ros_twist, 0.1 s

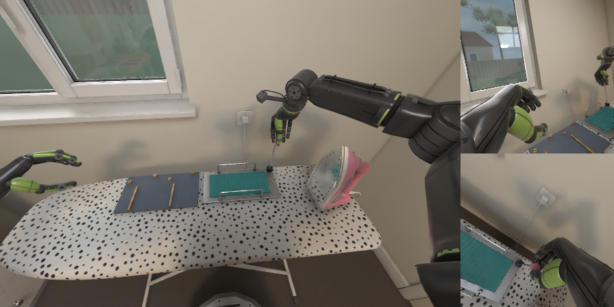R 572 -229 1041, -31 1 -95, 95 -4 -31, 7, tips 14 36 124, 21 64 125, 4 53 125, -13 53 121, -28 56 109. L 426 372 1097, 37 -68 -63, -78 14 -60, 36, tips 15 -22 124, 21 -73 126, 4 -72 125, -13 -73 121, -28 -75 109. Base. Head -6 43. Camera 104 -8 1432, 73 -7 -68, -10 -100 0

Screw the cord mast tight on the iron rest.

right_twist: {linear: {x: 0.000, y: 0.000, z: 0.000}, angular: {x: -0.03, y: -0.04, z: -2.08}}
right_gripper: {position: 0.000}
right_thumb: {thumb_x: 0.000, thumb_y: 0.000, thumb_z: 0.000}
right_index: {index_x: 0.000, index_y: 0.000, index_z: 0.000}
right_middle: {middle_x: 0.000, middle_y: 0.000, middle_z: 0.000}
right_ring: {ring_x: 0.000, ring_y: 0.000, ring_z: 0.000}
right_little: {little_x: 0.000, little_y: 0.000, little_z: 0.000}
left_twist: {linear: {x: 0.000, y: 0.000, z: 0.000}, angular: {x: 0.00, y: 0.00, z: 0.00}}
left_gripper: {position: 0.036}
left_thumb: {thumb_x: 0.000, thumb_y: 0.000, thumb_z: 0.000}
left_index: {index_x: 0.000, index_y: 0.000, index_z: 0.000}
left_middle: {middle_x: 0.000, middle_y: 0.000, middle_z: 0.000}
left_ring: {ring_x: 0.000, ring_y: 0.000, ring_z: 0.000}
left_little: {little_x: 0.000, little_y: 0.000, little_z: 0.000}
cmd_vel: {linear: {x: 0.000, y: 0.000}, angular: {z: 0.00}}
head: {pan: 0.00, tilt: 0.00}
